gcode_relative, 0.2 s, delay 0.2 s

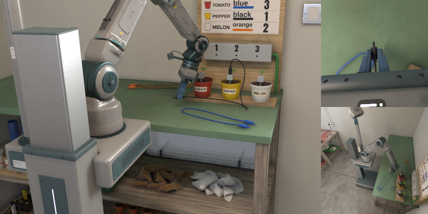R 497 -122 59, -16 30 -94, 88 47 0, 12. Base. Camera -915 -595 540, 88 35 -33, 35 -93 -4

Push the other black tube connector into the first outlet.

G91 G1 X3.1 Y-15.3 Z34.5 A-2.9 B-0.4 C-12.4 S0.0
